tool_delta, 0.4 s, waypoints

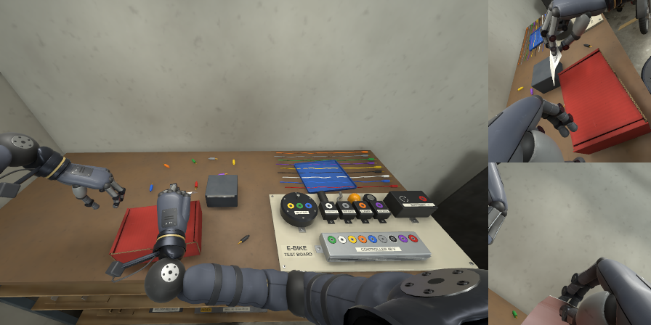R -197 418 344, -13 55 82, -9 -83 55, 0, tips 15 42 123, 24 52 124, 6 53 124, -10 43 56, -22 42 51. L -399 436 334, -8 100 -3, -94 -9 -32, 34, tips 15 -22 124, 24 -71 125, 6 -72 126, -10 -41 66, -21 -39 60. Base. Head -22 40. Camera 1428, 0 64 77, 100 0 0

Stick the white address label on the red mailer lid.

R575478483489504498500t502514494i498491496m499494497r500500500l500500500 L500500500500500500501t500500501i500500500m500500500r500500499l500500500 B500500500
